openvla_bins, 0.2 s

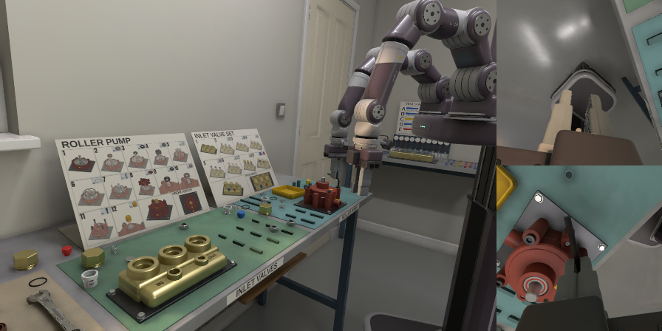R 349 39 1197, -4 98 19, 98 0 21, 5. L 322 70 863, -4 98 21, -26 -22 94, 19. Base. Camera 378, 5 -98 -20

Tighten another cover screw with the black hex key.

125 128 127 129 109 124 0 128 128 128 128 128 128 52 128 128 128
